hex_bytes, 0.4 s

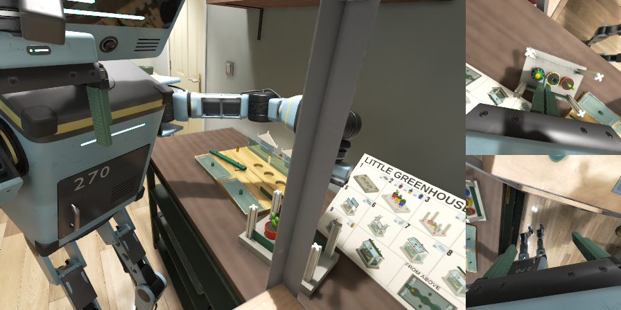R -189 134 251, 0 100 0, -50 0 -86, 110. L 237 385 530, -11 98 -14, -78 0 63, 2. Base. Camera 600, 3 44 90, 100 -7 0

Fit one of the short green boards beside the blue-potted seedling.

8008008008008008000009405DC9117BD809910FFF800800800
